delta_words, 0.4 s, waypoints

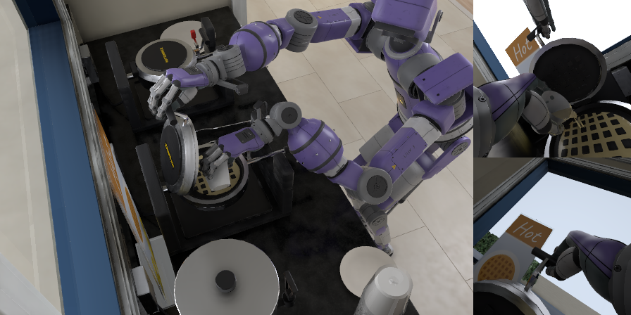R -213 750 728, -65 50 -58, -37 -87 -33, 0, tips 15 39 124, 21 51 125, 4 52 124, -12 48 122. L -107 931 705, -56 78 -29, 63 62 46, 55, tips 15 -10 124, 21 -81 125, 4 -80 126, -13 -78 121. Camera 1158, -4 78 62, 100 5 0

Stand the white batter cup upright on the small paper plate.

R right 2 up 2 away 2 tipaway 0 open 1t499511496i499494498 L right 3 up 9 near 6 tipaway 16 tipleft 5 close 15t500487499i500506500m500504499r500502500
